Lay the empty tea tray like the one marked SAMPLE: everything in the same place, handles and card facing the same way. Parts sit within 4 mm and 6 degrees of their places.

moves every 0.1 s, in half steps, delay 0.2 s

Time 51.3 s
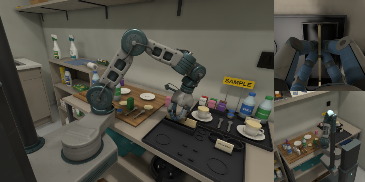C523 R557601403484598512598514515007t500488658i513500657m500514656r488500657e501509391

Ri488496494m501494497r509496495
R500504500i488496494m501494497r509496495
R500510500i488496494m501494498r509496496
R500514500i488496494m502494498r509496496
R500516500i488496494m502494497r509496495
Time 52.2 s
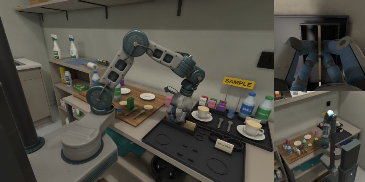C523 R557605403484598512598514515007t500488658i513500657m500514657r488500657e503510391

Ri488496494m502494497r509496495
Ri488496494m502494497r509496495
Ri488496494m502494497r509496495
Ri488496494m502494497r509496495
Rt500506497i491497496m501496498r506497497
Rt500502499i497499499m500499499r502499499
Rt500499500i501500500m500501500r499500500
Rt500497500i503500500m500503500r497500500
hold
R500502500
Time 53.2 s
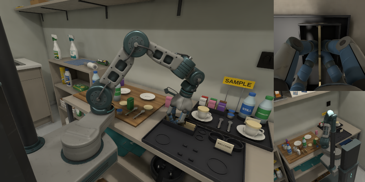C523 R557606403484598512598514515012t500486658i516500658m500516657r486500657e503510391

R500498500
R500484500
R500468500m500498500r501500500
R500452500m500497500
R498442499500498500500
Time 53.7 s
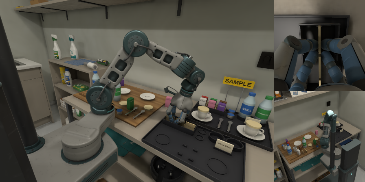C523 R557603403484598512598514515013t500485658i517500658m500517657r485500657e502509391

R483442501501488498500
R463450505501480496500
R440456510499474496500
R422460515495468494500
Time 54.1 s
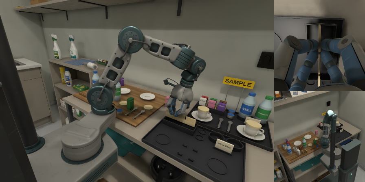C523 R553592404485598511597512522011t500485658i516500658m500515657r485500657e495505391

R408466519492466491500r501500499
R400472523490464491500m500498499
R398476524490464491500
R399480529490464491500
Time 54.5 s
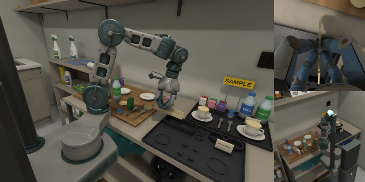C523 R535584407490599504589507545011t500485658i516500658m500515657r485500657e473500395

R395484532492464493500
R394486536494464494500
R397490539497464497500m500498499
R399492541500464500500
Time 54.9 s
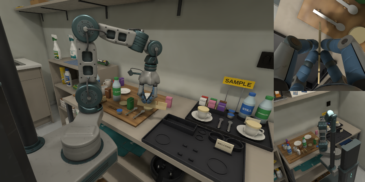C523 R513581414497600497575505566011t500485658i516500658m500515657r485500657e449498393

R399494546502464501500
R401496548502464501500e439502472
R404500551502464501500r501500500e451500476
R405502554502462501500
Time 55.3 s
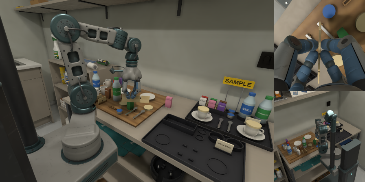C523 R492579423499600497555504584011t500485658i516500658m500515657r485500657e434499387

R409504557502462501500
R410508560502462501500
R413512563502462501500r502500499
R416514566504464501500
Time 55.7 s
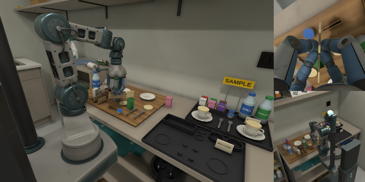C523 R472580435500600497529503596011t500485658i516500658m500515657r485500657e428499382

R423520566504464501500
R430526562504464501500m500498499
R445532554504468501500
R460534542504472501500
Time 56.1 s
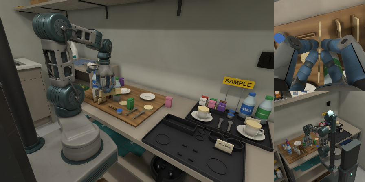C523 R455585449501600498503502600010t500485658i517500658m500514657r485500657e429498386

R474534528502480501500i498500499m500499500
R487530515502486501500i498500499
R496518505i497500499m500499500r503500499
Rm500500499
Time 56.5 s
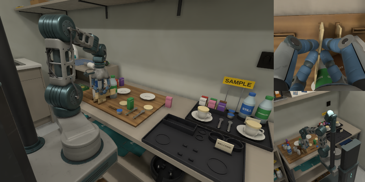C523 R448592455501600499487501599010t500485658i518500658m500514657r485500657e430499391

Ri497500498
Ri497500498
Rt500506500i498500499m500502501r501500500
R500500500500508500500i499500500m500503501r499500500
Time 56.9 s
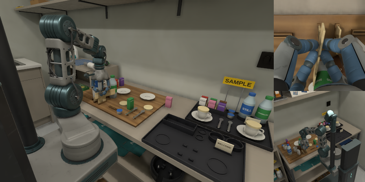C523 R448592455500600500487500599010t500485658i517500658m500514656r485500657e430499391

R499500502500518500500t500506500
R499502502500522500500t500502498i495500498m500498499r505500498
R500502500500520500500t500504496i490500495m500492497r509500496
R500500500500512500500t500506495i487500493m500489495r511500495
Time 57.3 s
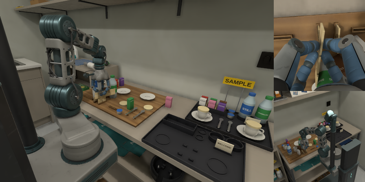C523 R448592455500600500497500600008t500489658i517500658m500517657r485500657e430499392

Ri489500494m500491496r508500496
R503496499i490500495
R503492497
R506484494
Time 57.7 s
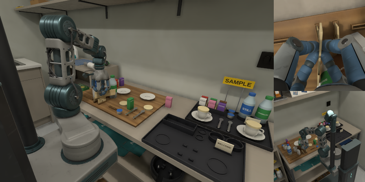C523 R448592455500600500502500600006t500489657i515500656m500514656r487500656e430499392

R509478490
R512470489
R512466489
R507478492
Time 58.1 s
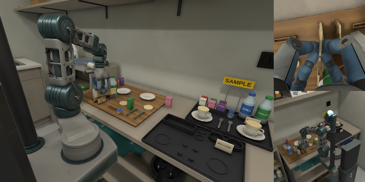C523 R450588453500600500502500600006t500489657i515500656m500514656r487500656e429499389

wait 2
R500500500
R501498498
R503488499500504500500
R508480496500508500500
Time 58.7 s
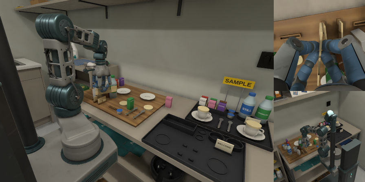C523 R451585452500600500502500600006t500489657i515500656m500514656r487500656e429499387

R522476490502514501500
R539478483502520501500
R562482471502526501500
R581486463500530500500
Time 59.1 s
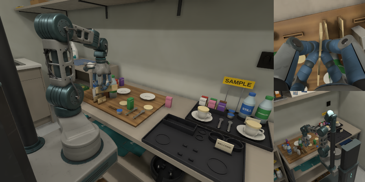C523 R454581451500600501510499600006t500489657i515500656m500514656r487500656e429498385

R591492458500534500500t500506497i491499496m501492496r508499496
R596496455500534500500i491499496m501492496r508499496e507500511
R599500454503534499500i491499496m501492496r508499496
R599502454501534498500i491499495m501492496r508499496
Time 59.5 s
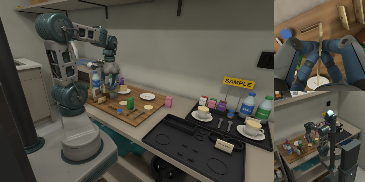C523 R471578443500600501532499595006t500489657i515500657m500514656r487500656e431499385

R601506454501534498500i491499495m502492496r508499496
R601506454501532498500i491499495m502492496r508499496
R597508453501532498500i491499496m502492496r508499496
R599510454501532498500i491499496m502492496r508499496
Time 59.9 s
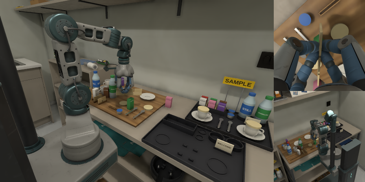C523 R492579433501600503555497584006t500489657i515500656m500514656r487500656e437499389

R599512454501534498500i491499496m502492496r508499496
R599512454501534498500i490499495m502492496r508498496
R598516456499532496500i490499495m502492496r508498496
R598518456498532493500i490499495m502492496r508498496
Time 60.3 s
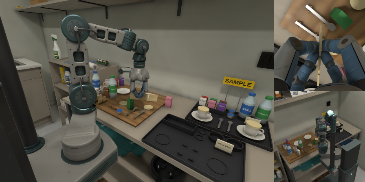C523 R513581423502600503573497568006t500489657i515500657m500514656r487500656e450499394

R596518455496532492500i490499495m502492496r508498496
R594520456494534492500i490499495m502492496r508498496
R593526458492534491500i490499495m502493496r508498496
R588528461492534491500i490499495m502493496r508498496
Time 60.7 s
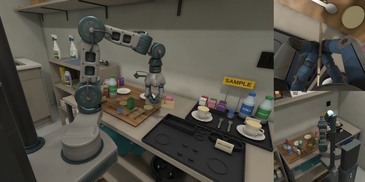C523 R534585414506600500587495549006t500489657i515500657m500514656r487500656e465500396

R576530465496530492500i490498495m502493496r508498496
R559530473498526493500i490498495m502493496r508498496
R536526484499520496500i490498495m502493496r508498496
R519522493499514497500i490498495m502493496r507498496
